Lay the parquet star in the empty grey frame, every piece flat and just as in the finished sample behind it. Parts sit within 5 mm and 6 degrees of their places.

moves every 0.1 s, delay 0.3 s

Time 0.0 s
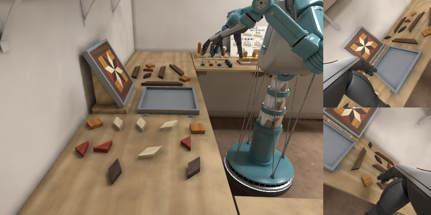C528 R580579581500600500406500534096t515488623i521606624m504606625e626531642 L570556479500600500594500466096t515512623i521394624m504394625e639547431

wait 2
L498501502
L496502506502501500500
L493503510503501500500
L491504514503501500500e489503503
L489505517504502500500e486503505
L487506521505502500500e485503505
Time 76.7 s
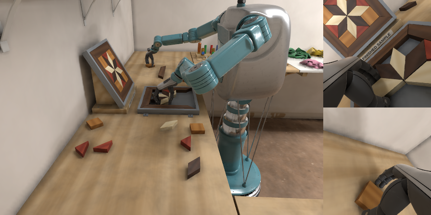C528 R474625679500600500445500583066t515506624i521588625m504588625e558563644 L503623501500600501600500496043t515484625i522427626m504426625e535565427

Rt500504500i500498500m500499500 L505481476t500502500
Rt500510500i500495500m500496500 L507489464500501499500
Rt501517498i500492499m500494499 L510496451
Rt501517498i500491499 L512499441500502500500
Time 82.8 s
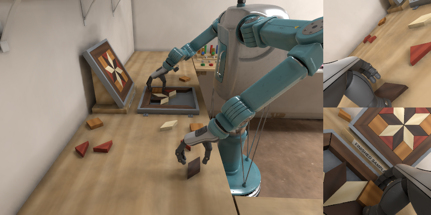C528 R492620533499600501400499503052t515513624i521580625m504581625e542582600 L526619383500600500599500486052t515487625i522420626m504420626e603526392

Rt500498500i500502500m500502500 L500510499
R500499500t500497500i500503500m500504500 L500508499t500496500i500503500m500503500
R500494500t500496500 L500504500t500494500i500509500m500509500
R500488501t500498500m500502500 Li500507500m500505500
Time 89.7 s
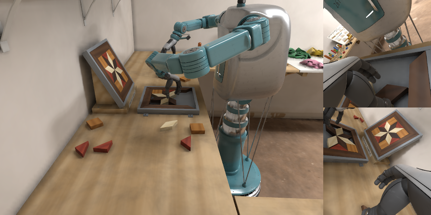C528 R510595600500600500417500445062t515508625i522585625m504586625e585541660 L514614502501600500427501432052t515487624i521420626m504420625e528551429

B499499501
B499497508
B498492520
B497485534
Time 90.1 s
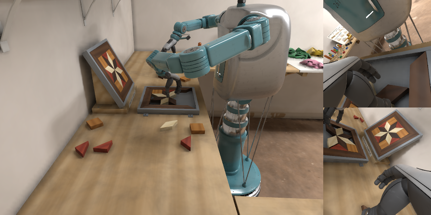C528 R510595600500600500417500445062t515508625i522585625m504586625e585541660 L514613502500600500427500432052t515487624i521420626m504420625e528551429

R500500501 B496480547
B495476558
B494473566
B494470570
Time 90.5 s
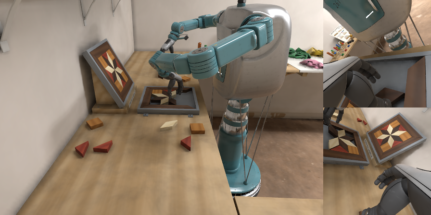C528 R506595596500600500421501438062t515508625i522585625m504586625e578541662 L517613500500600500432500427052t515487624i521420626m504420625e535551428

B495470571
B495471569
B495473564
B495477556
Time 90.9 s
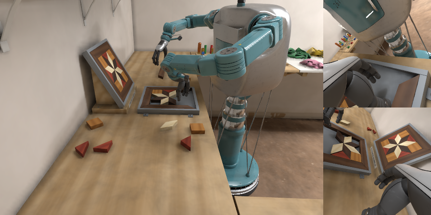C528 R496595586500600500436501424062t515508625i522585625m504586625e554541665 L527613493500600500449500414052t515487624i521420626m504420625e558551426

B496481545
B497487532
B498493519
hold
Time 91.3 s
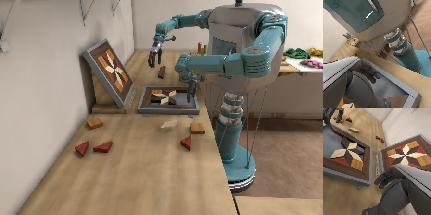C528 R489595575500600500451501413062t515508625i522585625m504586625e530541663 L537613490499600500466500406052t515487624i521420626m504420625e581551430

hold
hold
hold
hold
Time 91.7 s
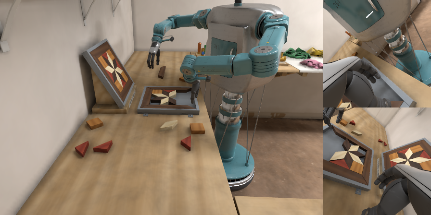C528 R488595571500600500455500410062t515508625i522585625m504586625e522541661 L540613489500600500470500405052t515487624i521420626m504420625e589551432

R501502506500494500500t500501500i499498500m500498500 L496500495500494500500
R503505514500486500500t500505500i499495500m500495500 L491500489500487500500
R504508523500479500500 L486500481500481500500
R505510529500474500500t500499500i501500500m500499500 L482500476500476500500
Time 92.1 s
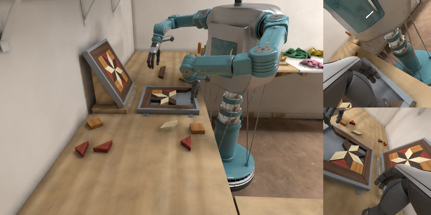C528 R488595571500600500456500410062t515508625i522585625m504586625e522541661 L539613488500600500471500404052t515487624i521420626m504420625e588551432

R506512534500471500500t500504500i500497500m500498500 L478500472500473500500
R506512537500470500500t500501500i500499500m500499500 L476500469500472500500
R506512538500469500500t500503500i500497500 L475500469500471500500e508495495
R507513538500468500500t500501500i500501500 L475500468500471500500e506494496
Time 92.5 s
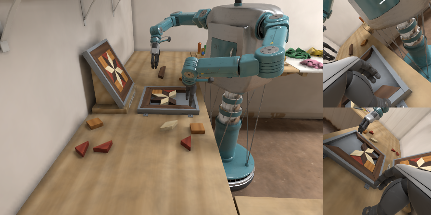C528 R490599582500600501487501401056t515511625i521581625m504582626e527536665 L533613480500600500501500400052t515487624i521420626m504420625e593551430

R507513538500468500500i500501500 L475500468500472500500
R507513539500469500500 L475500468499472500500
R507513539500469500500 L476500469499471501500
R507514539501468500500 L476501470500471501500
